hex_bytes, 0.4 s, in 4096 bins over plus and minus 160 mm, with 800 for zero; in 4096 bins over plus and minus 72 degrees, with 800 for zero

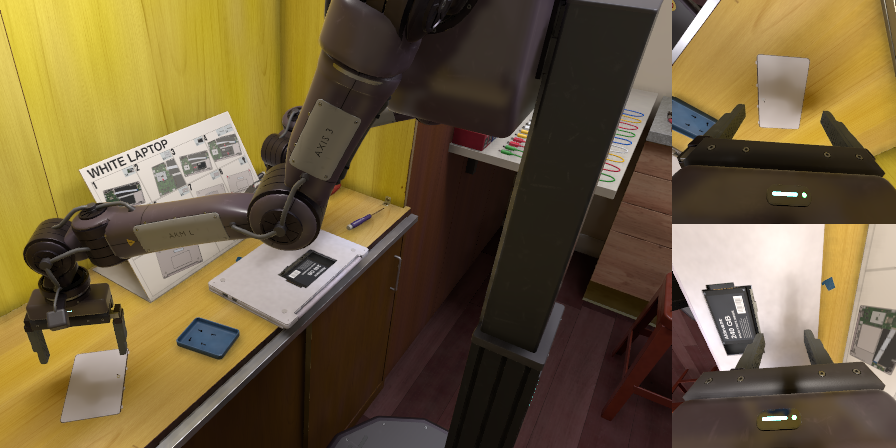R -92 670 999, 0 100 0, -84 0 54, 56. L -386 659 614, -1 100 -1, -98 -1 -22, 110. Base. Camera 1501, 3 54 84, 100 -5 0

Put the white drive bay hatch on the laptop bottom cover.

8008008008008008007CF7F67DF80A80E7EF7FA000800800800
